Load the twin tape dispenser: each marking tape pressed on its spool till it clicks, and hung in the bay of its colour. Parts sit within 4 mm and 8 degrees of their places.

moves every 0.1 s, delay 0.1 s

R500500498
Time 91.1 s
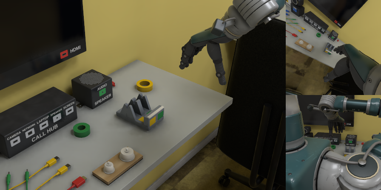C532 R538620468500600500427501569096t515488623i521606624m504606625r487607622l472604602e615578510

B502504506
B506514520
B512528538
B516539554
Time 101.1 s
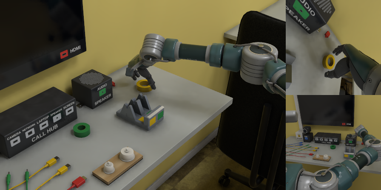C532 R501684563528593525431501572078t517500625i521594625m504594625r485628613l465618591e583632504

R501504498
hold
hold
hold
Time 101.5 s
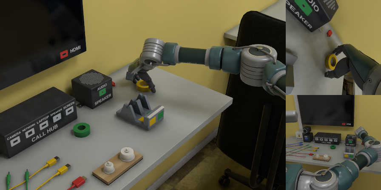C532 R501686563528593526431501572078t517500625i521594625m504594625r485628613l465618591e583633504

Rt503519500i500487500m500486500
Rt503529501i501485501m499489502
Rt503534497i502483500m499485498
Rt502520497i502484499m500484497
Rt501517499i503483499m501484497
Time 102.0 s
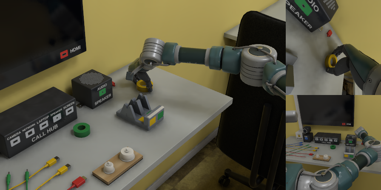C532 R501686563528593525431501572053t520516626i522585626m503585627r485628613l465618591e583633504

Rt502529495
Rt502535492i501488499m501489498
Rt502537491i499491499
Ri499490499
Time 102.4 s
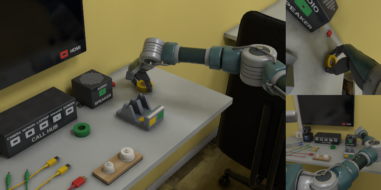C532 R501686563528593525431501572051t521515627i526581626m504582626r485628613l465618591e583633504

Rt502533492i498487498m500487497
Rt501531492m500485497
hold
R500499499
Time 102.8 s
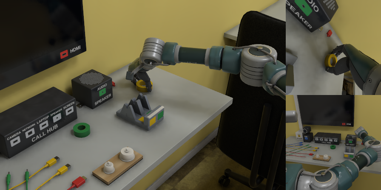C532 R501686563528593525431501572051t521518626i526583626m503584626r485628613l465618591e583633504

R500494499
R500487498
R500476492
R500467484500499501500
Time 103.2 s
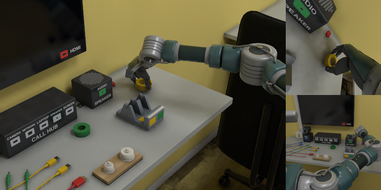C532 R501681563528593525431501572051t522518626i526583626m503584626r485628613l465618591e584631504

R498462472500498500500
R497463462500497500500
R495468454500496500500
R495473450500496500500
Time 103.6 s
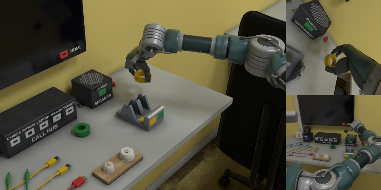C532 R500667549526593527428500569051t522518626i526583626m503584626r485628613l465618591e588625505

R494480447500496500500e502489499
R494486445500496500500e499489498
R494491444500495500500
R494493443500495500500
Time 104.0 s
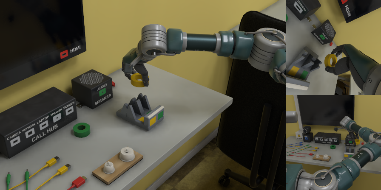C532 R498661527524593529423500564051t522518626i526583626m503584626r485628613l465618591e589620504

R494495443499495499500
R493496443499496499500
R493497443500496500500
R494499443500495500500
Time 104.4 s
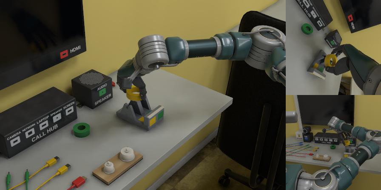C532 R495659503522593530419500559051t522518626i526583626m503584626r485628613l465618591e583618502

R494502444500495500500
R494507445499496500500
R494513449499497500500
R495517455500497500500
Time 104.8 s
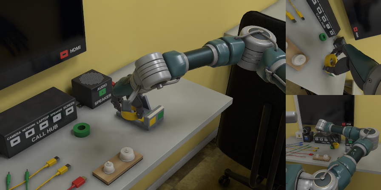C532 R493662481520593531416500554051t522518626i526583626m503584626r485628613l465618591e574618498

R497517464
R498515472
R498510481499499500500
R499506488
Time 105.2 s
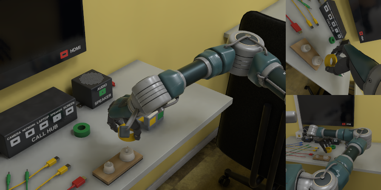C532 R492669469520593532415500552051t522518626i526583626m503584626r485628613l465618591e568620495

R500502493
hold
hold
hold
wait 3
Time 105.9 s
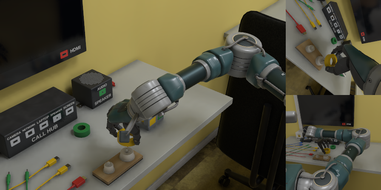C532 R492669468520593531415501552051t522518626i526583626m503584626r485628613l465618591e567620494

R499503496501500499500
R498508494500500498500
R498514492500500498500
R498516493
R499514495500500499500
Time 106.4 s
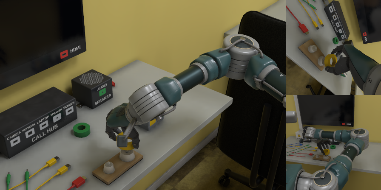C532 R491673466522592531415502552051t522518626i526583626m503584626r485628613l465618591e564622493

R500511498
R501509499
R501508499
R500509499
